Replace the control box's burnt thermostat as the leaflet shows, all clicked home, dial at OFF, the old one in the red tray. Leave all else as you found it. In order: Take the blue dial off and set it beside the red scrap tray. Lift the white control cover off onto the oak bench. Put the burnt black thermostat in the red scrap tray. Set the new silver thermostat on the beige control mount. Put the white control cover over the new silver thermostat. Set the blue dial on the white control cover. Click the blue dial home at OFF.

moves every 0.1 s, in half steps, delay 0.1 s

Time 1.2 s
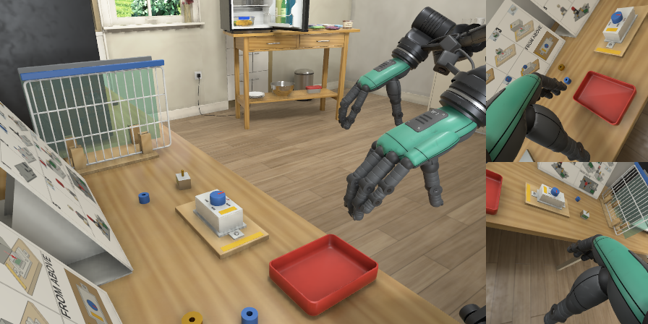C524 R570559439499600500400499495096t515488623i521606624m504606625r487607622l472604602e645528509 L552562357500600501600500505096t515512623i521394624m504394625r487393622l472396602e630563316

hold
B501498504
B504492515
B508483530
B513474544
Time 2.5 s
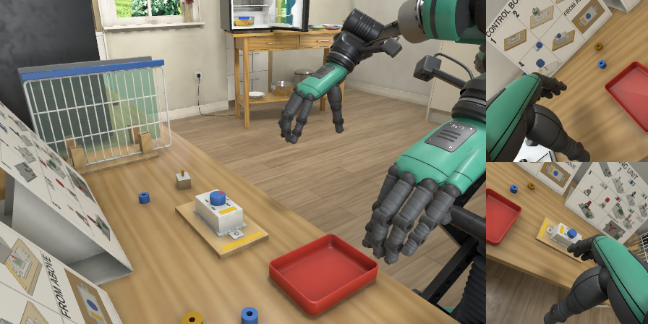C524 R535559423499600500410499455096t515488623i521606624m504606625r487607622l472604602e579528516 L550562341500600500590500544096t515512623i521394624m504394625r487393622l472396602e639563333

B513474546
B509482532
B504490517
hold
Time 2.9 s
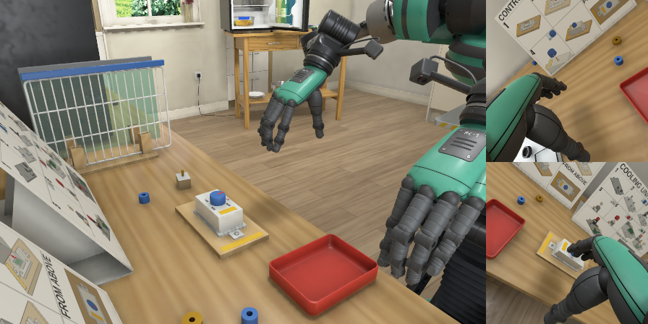C524 R525560415499600500417500445096t515488623i521606624m504606625r487607622l472604602e556528513 L551562335500600500584500555096t515512623i521394624m504394625r487393622l472396602e640563339

hold
hold
hold
hold
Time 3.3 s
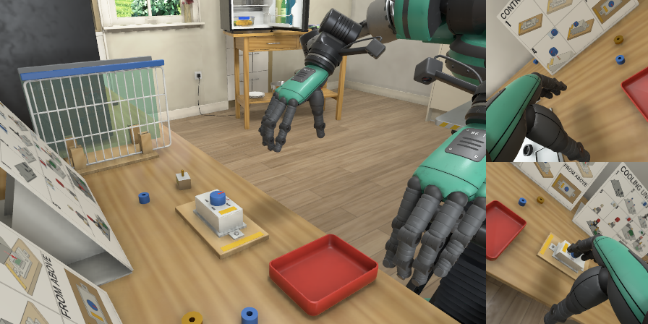C524 R526559414499600500417499445096t515488623i521606624m504606625r487607622l472604602e554528512 L552562335499600500583500555096t515512623i521394624m504394625r487393622l472396602e640563340

hold
Rr500498500
Ri501500500m501500500r500475500l501490505
Ri502500500m502500500r501445484l504460505
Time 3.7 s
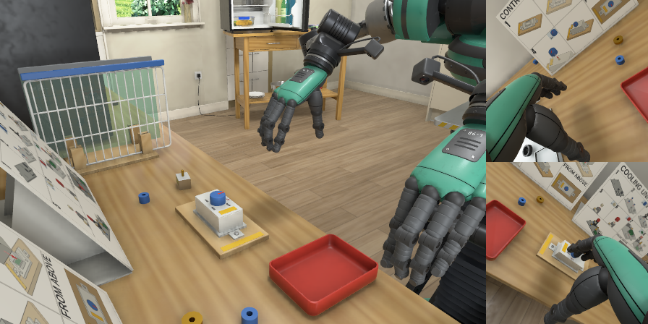C524 R526559415499600500417499445096t515488623i521606624m504606625r487605622l472604602e554528512 L552562335500600500583500555096t515512623i521394624m504394625r487393622l472396602e640563340

Rr502440459l507437484
Ri502500500r503459446l506447458
Rr501485460l503474456
Rr501498482l501496471
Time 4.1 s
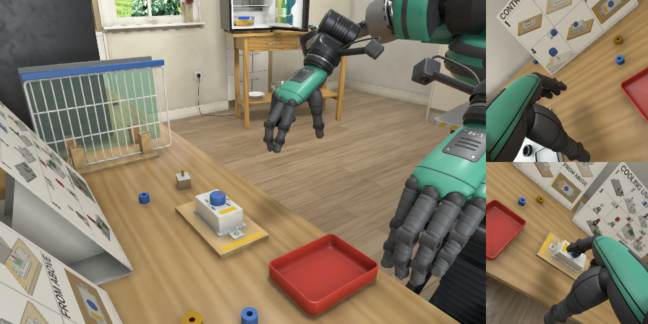C524 R526559415499600500417499445096t515488623i523605624m506606625r490540577l478539579e554528512 L552562335500600500583500555096t515512623i521394624m504394625r487393622l472396602e640563340

hold
R498500499t500503501i500494501m500497500r500501498l500500495 L503498499
R486502497t500509501i500492501m500491500l500500498 L509496493
R470504495t500511501i500493501m500488500r500500499 L519494484
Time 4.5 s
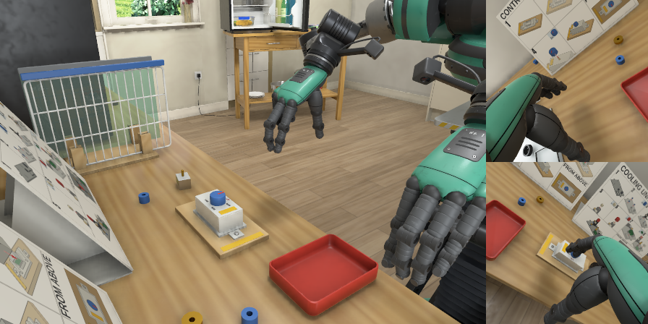C524 R525559414499600500417499445096t515489623i524602625m506605625r490540566l479539560e554528512 L552562335500600500584500555096t515512623i521394624m504394625r487393622l472396602e640563340

R446506491t500506500i500495500m500490500 L533488469
R424512487t500504500i500495500 L546484457
R408518483500502500500t500501500i500498500m501500500 L556478446
R402522483t500512501i500497501m500495500r500500499l501500499 L565478441
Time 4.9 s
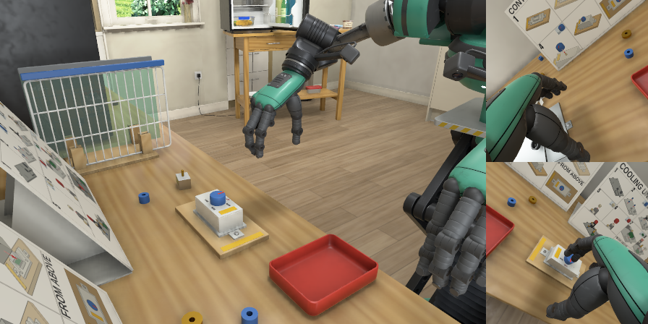C524 R513561412500600500417500445081t515498624i524594626m506594625r490540566l478539560e553531509 L560559328499600500583500555096t515512623i521394624m504394625r487393622l472396602e645563337

R399528484t500502500i500501500m500499500r500500501 L568476438
R403536485t500509501i500495500m500495500r500500499 L567476440
R416546486t500496499i500499499m500502500r500500501 L561478446
R434550488500502500500 L552480453
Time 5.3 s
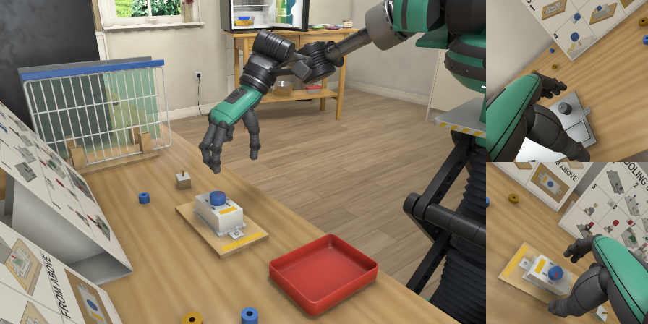C524 R493568409500600500416500445071t515505625i524592626m506591625r490540566l479539559e549537500 L573554315499600500583501555096t515512623i521394624m504394625r487393622l472396602e654563333

R460544494i500502500l500500501 L536486466
R482534497t500498500 L523492479
R496518500 L512496492
L505498498500500500500
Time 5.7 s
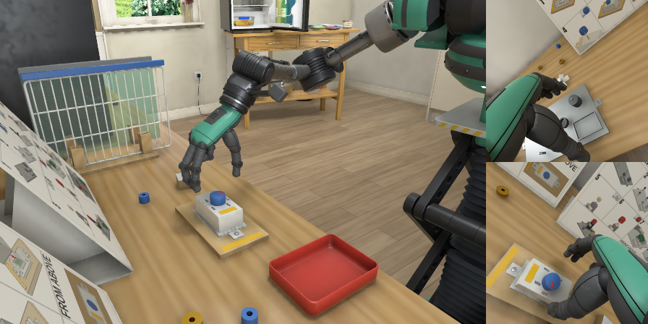C524 R485576408501600501416501446077t515501624i524593626m506593625r490540566l479539560e548541494 L580552309500600500583500555096t515512623i521394624m504394625r487393622l472396602e660562331

hold
hold
hold
R500502500t500501500m500499500
R503516499t500506500i500495500m500494500
